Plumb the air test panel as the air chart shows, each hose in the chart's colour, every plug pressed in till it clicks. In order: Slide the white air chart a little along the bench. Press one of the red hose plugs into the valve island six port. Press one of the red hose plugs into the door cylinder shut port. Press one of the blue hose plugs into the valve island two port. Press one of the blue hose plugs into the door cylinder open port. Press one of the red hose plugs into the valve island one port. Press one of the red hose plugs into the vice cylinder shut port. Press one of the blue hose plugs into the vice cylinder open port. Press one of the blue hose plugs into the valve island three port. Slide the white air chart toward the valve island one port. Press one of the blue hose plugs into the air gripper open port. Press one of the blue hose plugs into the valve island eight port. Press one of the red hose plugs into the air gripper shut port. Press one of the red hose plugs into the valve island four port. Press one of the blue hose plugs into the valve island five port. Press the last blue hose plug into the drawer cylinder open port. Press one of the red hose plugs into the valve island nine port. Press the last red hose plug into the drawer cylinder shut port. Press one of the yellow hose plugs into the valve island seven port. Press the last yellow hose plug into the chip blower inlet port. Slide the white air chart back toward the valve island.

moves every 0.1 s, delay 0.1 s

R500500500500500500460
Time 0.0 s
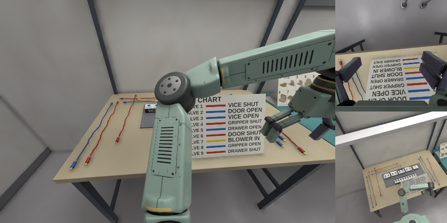C535 R588567307500600500400500502120e506540322

R500504498494498499460
R501512494486496497460
R498515491478492496460
R493511489474489498460
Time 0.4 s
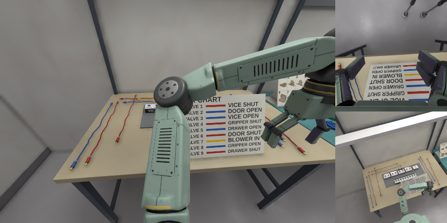C535 R588571305504598482400503496101e503547326

R486504490473485503460
R481497493473482508460
R481491499475480511467
R485486505476479512500
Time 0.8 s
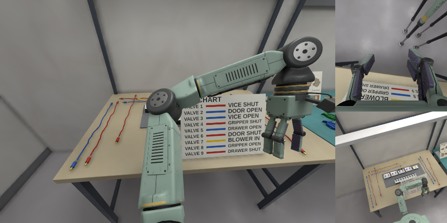C535 R581570302505585448405488471064e496556330

R489481513477477512500
R492477521478476511500e483499498
R493471530480474510500e483495496
R493465538482472509500
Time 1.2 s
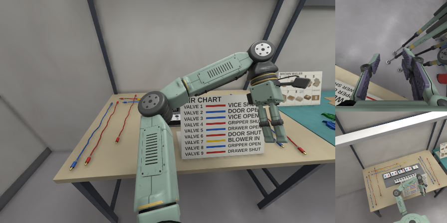C535 R577560311516566427424461448050e489557329

R492462546484472507500
R490462553486472504500
R488466556489474500500
R486468559491475497500e489492495
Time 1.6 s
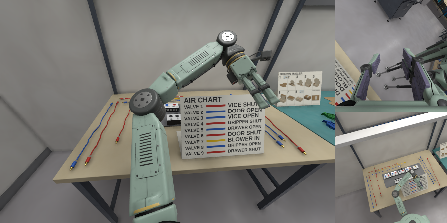C535 R573544333543552426452444433050e483554327

R484472559495477495500e491491494
R481476561498477494500
R477490561500478496500
R474506560503479501500
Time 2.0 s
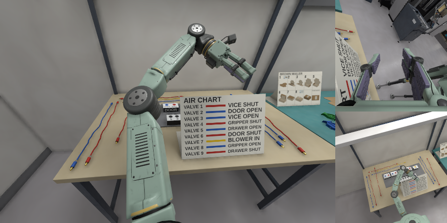C535 R564535358569544442472443423050e481551325

R474523553506482507500
R474535544507486513500
R476539532507490516500
R480536521506494517500
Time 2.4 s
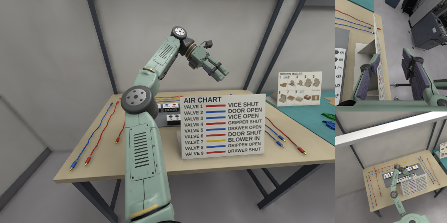C535 R553548377571559462498447415050e479551325

R486525512504497514500
R494511505
hold
hold
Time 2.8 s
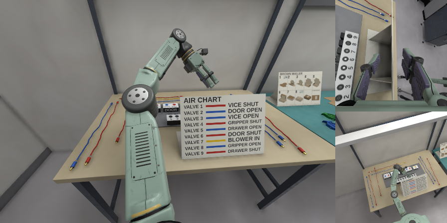C535 R549554380565568465507450414050e480550325

R500500500501500500500
R501500500501500500490
R507506496
R517514491e490502499
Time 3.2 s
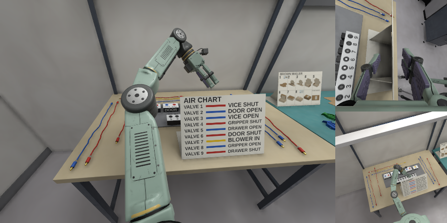C535 R550555380565568466507451413043e479550324

R522520489
R524521487
R524521487
R524520488500500500490
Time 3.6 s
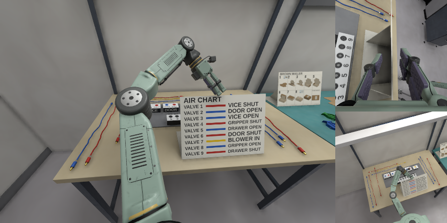C535 R561564374564569466507451413040e475553324

R521519490
R515515492
R508509495
R503503498
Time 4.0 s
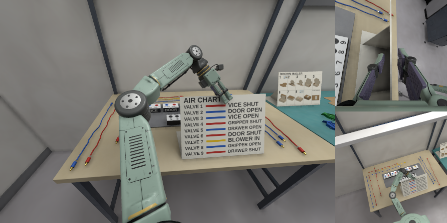C535 R567570371564569466506451413030e474555325

hold
R500500500500500500470
hold
hold
hold
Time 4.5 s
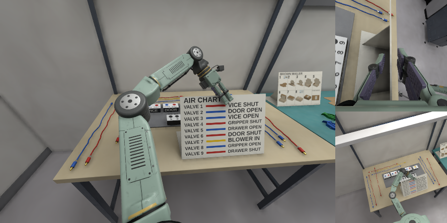C535 R568570371564569466507451413021e474555325

hold
hold
hold
hold
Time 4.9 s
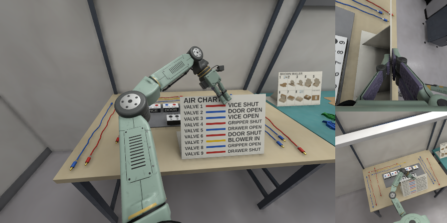C535 R568570371564569466507450413003e474555325

hold
hold
R500491500
R502483501
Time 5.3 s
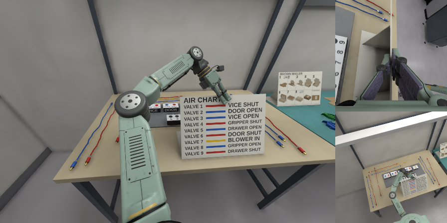C535 R568570371564569466507450413003e474555325

R512480501
R523485501
R533492502
R538498502
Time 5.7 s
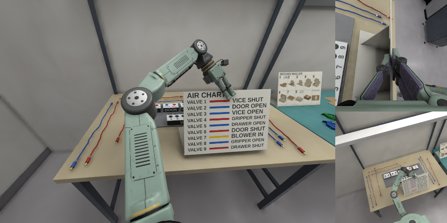C535 R574563371564569466506451413003e484552326

R534503502
R525507502
R514512501
R505514500
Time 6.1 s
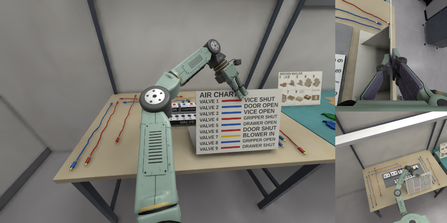C535 R587565372564569466506451413003e492553328

R500511500e495503500
R499506500e498500500
R500504499
R500503500
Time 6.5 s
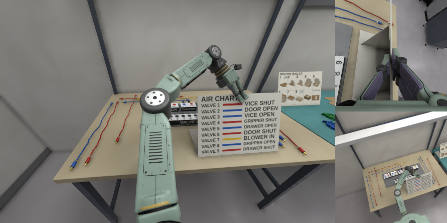C535 R588570372564569466506451413003e491554328

hold
hold
hold
R500501500500500499514
R500500500
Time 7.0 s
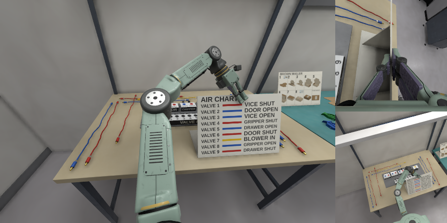C535 R588570372564569466507451413003e491555329

hold
hold
hold
hold
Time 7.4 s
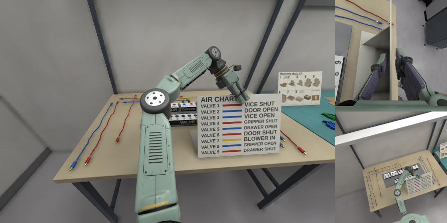C535 R588570372564568466506450413020e491555329

R495495503500500500520
R486485507
R479478511
R477476512
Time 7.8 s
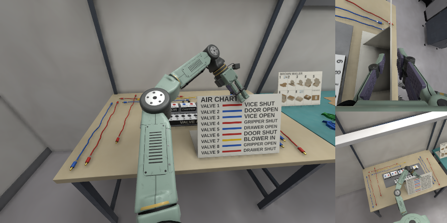C535 R584566374565568466506450413034e492553328

R478476511
R479476511
R484482509
R491491504
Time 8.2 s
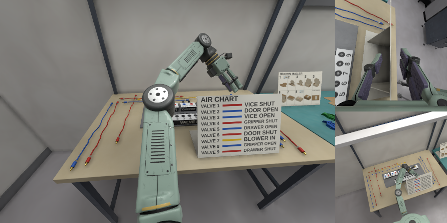C535 R574556379565568466506450413040e496549327

hold
hold
hold
R494500502505501500500
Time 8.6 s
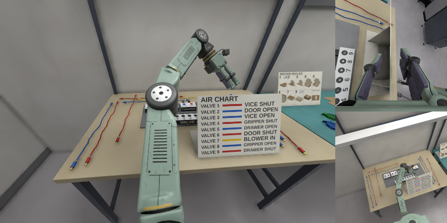C535 R573555380565568466506450413040e496549327

R488500504509502501500
R485499505511502501500
R486500504510503500500
R491500503506502500500
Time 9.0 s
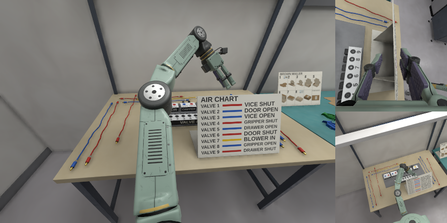C535 R568555382563573474504463407040e490547325

hold
R500500500
R500501500500500500500
hold
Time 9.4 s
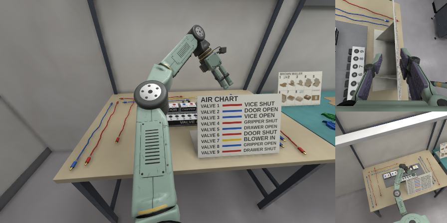C535 R567555382563574475503465406040e489547325

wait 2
B501501500
B504505501
B509511502
B515517504
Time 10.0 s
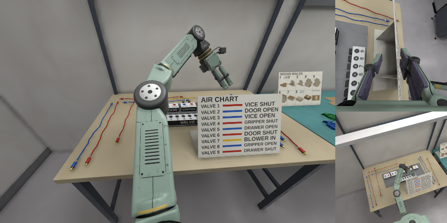C535 R567555382563574475503465406040e488547326

B519523505
B524528506
B527532507
B530536508
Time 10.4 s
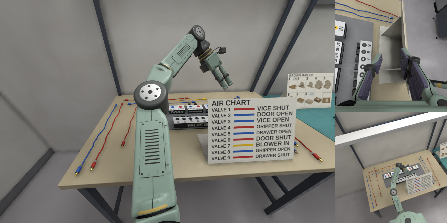C535 R567555382563574475503465406040e486547327

B532538508
B534541509
R500500500 B535542509
B535543509
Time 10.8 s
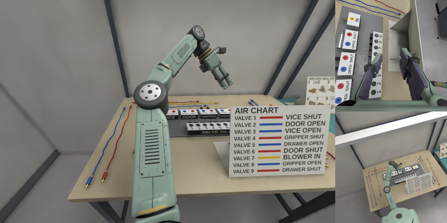C535 R567555382563574475503465406040e486547327

B536543509
B535542509
B533539508
B530536508
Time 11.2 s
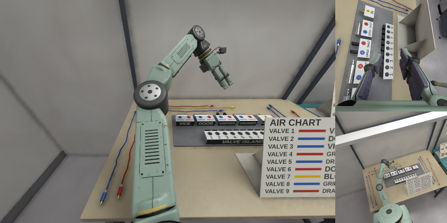C535 R567555382563574475503465406040e487547327

B527532507
B524529506
B520524505
B516519504
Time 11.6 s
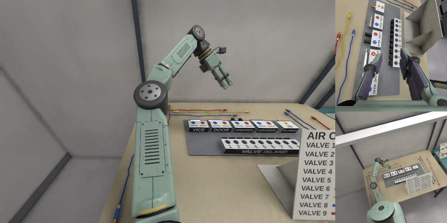C536 R567555382563573475503465406040e488547326

B512513503
B506507502
hold
hold
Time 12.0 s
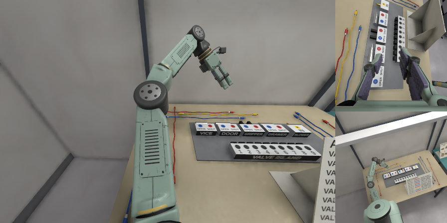C536 R567555382563573475503465406040e489547325

hold
hold
hold
hold
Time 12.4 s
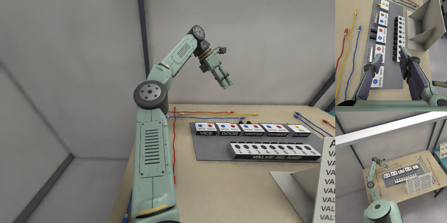C535 R567555382563574475503465406040e489547325

R491501502508503500500
R481504505517507500500
R473507507521511500500
R468512509522514502500
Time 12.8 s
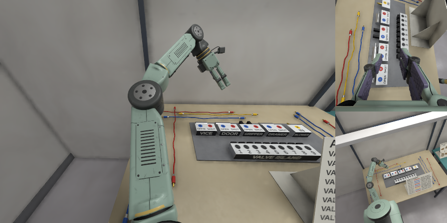C535 R562556383561577483496481402040e480546323

R464520511517518507500
R461526512512520512500
R461532513508521515500
R462534513507521516500
